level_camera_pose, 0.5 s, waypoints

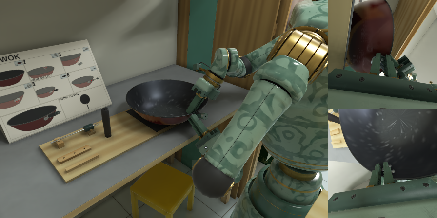R 99 439 750, -51 85 -12, 51 42 75, 9. L 106 461 728, -55 -56 62, 25 -82 -52, 12. Base. Camera 537, 0 50 87, 100 -1 0
R525610438449585488551542575009 L526615432445444562525418448012 B500500500

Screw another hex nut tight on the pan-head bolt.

R525610438449585487551542575006 L526615432445444562522419446000
